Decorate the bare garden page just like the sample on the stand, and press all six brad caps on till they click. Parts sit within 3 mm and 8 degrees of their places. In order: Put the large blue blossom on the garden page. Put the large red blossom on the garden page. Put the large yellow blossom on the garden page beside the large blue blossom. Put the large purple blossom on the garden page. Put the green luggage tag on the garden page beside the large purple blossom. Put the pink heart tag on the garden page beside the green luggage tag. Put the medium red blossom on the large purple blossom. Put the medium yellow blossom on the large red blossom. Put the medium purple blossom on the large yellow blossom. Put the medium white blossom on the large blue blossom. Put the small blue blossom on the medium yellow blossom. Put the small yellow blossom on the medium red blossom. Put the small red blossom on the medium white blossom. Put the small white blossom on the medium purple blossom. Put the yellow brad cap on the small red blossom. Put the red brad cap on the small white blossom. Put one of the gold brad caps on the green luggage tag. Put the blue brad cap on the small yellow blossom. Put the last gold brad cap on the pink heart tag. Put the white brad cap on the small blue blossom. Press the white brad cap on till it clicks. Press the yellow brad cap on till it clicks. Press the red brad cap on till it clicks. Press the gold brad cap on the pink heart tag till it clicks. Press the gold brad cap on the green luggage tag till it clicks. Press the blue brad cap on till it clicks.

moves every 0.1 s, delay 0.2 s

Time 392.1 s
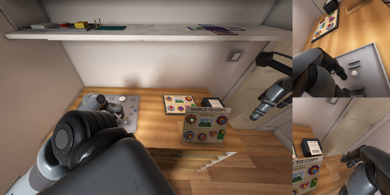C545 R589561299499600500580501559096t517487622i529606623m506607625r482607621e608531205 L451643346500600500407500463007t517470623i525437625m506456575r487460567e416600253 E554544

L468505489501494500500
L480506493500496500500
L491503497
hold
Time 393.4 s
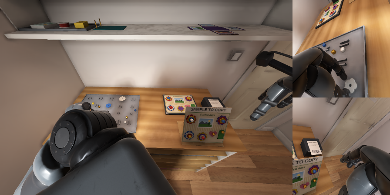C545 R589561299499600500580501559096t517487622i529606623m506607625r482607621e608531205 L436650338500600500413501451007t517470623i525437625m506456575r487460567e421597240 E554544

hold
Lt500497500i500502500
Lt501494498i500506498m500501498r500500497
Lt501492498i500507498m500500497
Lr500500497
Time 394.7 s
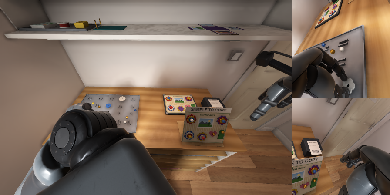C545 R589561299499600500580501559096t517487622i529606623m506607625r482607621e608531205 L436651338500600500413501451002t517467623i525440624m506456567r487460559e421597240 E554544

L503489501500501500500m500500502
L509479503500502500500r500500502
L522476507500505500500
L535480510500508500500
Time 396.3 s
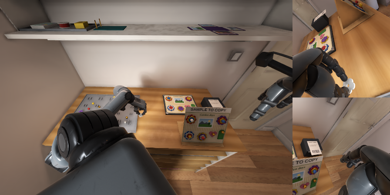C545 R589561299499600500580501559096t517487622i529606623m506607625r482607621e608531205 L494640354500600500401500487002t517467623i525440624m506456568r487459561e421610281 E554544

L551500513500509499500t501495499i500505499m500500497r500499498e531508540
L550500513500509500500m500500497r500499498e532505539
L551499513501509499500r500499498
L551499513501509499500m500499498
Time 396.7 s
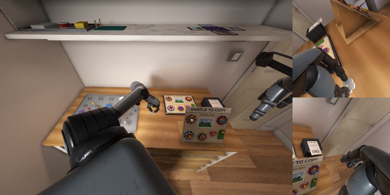C545 R589561299499600500580501559096t517487622i529606623m506607625r482607621e608531205 L516640360500600499400500501002t517467623i525440624m506456566r487458559e433613300 E554544

L550500513500509499500r500500499
L551500513500509499500
L551500513501509499500
L550500512501509499500
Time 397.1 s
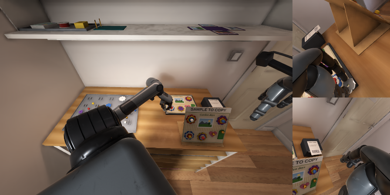C545 R589561299499600500580501559096t517487622i529606623m506607625r482607621e608531205 L538640366499600500401499515002t517467623i525440625m506455564r486457557e449613317 E554544

L548501511500509499500
L544504510500508499500
L534507508500506499500
L522510504500504499500
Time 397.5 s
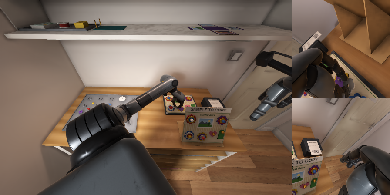C545 R589561299499600500580501559096t517487622i529606623m506607625r482607621e608531205 L560640372499600500404499528002t517467623i525440625m506455563r486457557e469608328 E554544

L511507501
hold
Lt501496499i500504498
Lt500499499i500501499m500501501r500500501
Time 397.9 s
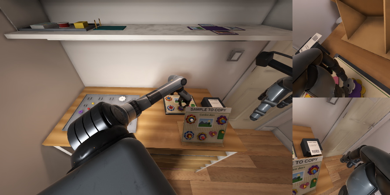C545 R589561299499600500580501559096t517487622i529606623m506607625r482607621e608531205 L570643375499600499406500534002t517467623i525440625m506455563r486457557e480605331 E554544

L500501500501500499500t500499500m500501503r500501502
L498502501503499498500m500501504r500501503
L496503502505498497500r500501503
L497503502m500500502
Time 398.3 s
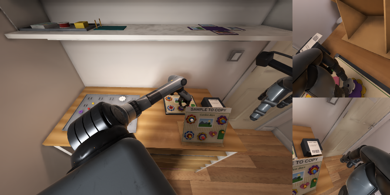C545 R589561299499600500580501559096t517487622i529606623m506607625r482607621e608531205 L570643375500600500406500534002t517467623i525440624m506456565r487458558e480605331 E554544

L499502501
L500503500m500500501
L500504499
hold
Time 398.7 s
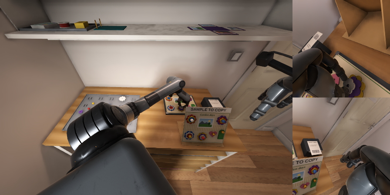C545 R589561299499600500580501559096t517487622i529606623m506607625r482607621e609531205 L570645376503600505406501533002t517467623i525440624m506456568r487459560e478607330 E554544

L500501500
hold
L500500500
Lr500500501
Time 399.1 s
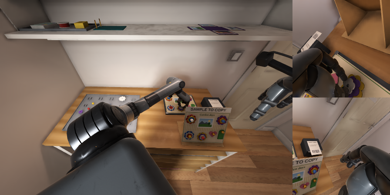C545 R589561299499600500580501559096t517487622i529606623m506607625r482607621e608531205 L570646376503600505406501533002t517467623i525440624m506456568r487459560e477607329 E554544

L500501500
L500503500
L500504500
L500503500
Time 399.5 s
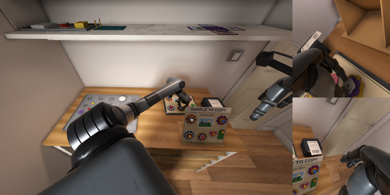C545 R589561299499600500580501559096t517487622i529606623m506607625r482607621e608531205 L570646376503600505406501533002t517467623i525440624m506456568r487459561e477607329 E554544

L500502499
hold
hold
hold
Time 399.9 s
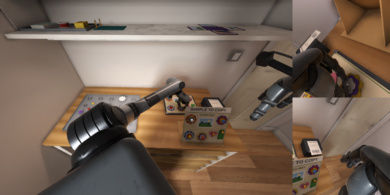C545 R589561299499600500580501559096t517487622i529606623m506607625r482607621e608531205 L570647376503600505406501533002t517467623i525440624m506456568r487459561e478607329 E554544

Li500501500
Lt500502500i500498501m500500503r500501502
Lt500505500i500496501m500500505r500501504
Lt500506501i500495501m500500506r500501505
hold
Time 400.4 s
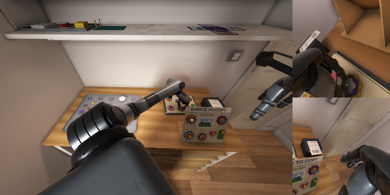C545 R589561299499600500580501559096t517487622i529606623m506607625r482607621e608531205 L570647376503600505406501533002t517467623i525440624m506456569r487459562e478607329 E554544

Lt500502500
hold
hold
L500498500
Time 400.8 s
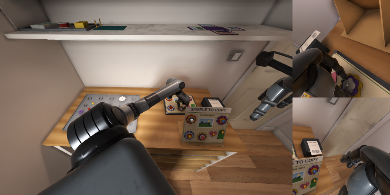C545 R589561299499600500580501559096t517487622i529606623m506607625r482607621e608531205 L570647375503600505406501533010t517472624i525435625m506456575r487460567e478607329 E554544

L500495500
L498489501
L495483501
L489481501
L480483502e486501499
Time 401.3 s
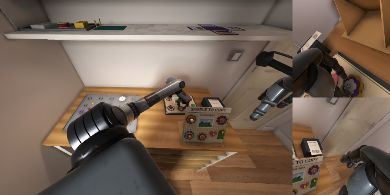C545 R589561299499600500580501559096t517487622i529606623m506607625r482607621e608531205 L569645376503600505406501533010t517472623i525435625m506456575r487460567e477607329 E554544

L480490502
L490496501
hold
hold
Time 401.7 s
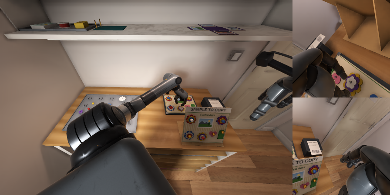C545 R589561299499600500580501559096t517487622i529606623m506607625r482607621e609531205 L563638376503600505406501533010t517472623i525435625m506456575r487460567e472607329 E554544

hold
hold
Lt500501500i500498500
Lt500509502i501488502
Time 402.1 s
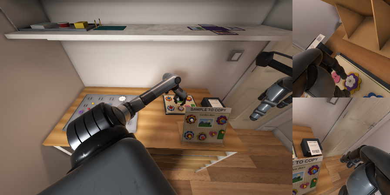C545 R589561299499600500580501559096t517487622i529606623m506607625r482607621e608531205 L562638376503600505406501533010t517472623i525435625m506456575r487460567e472607329 E554544

Lt500524502i503474502
Lt500533500i503467499
Lt501530497i503473496
Lt500519496
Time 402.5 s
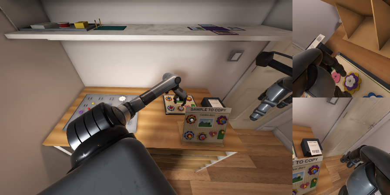C545 R589561299499600500580501559096t517487622i529606623m506607625r482607621e608531205 L562638376503600505406501533026t517482625i526422627m506456575r487460567e472607329 E554544

hold
hold
hold
hold
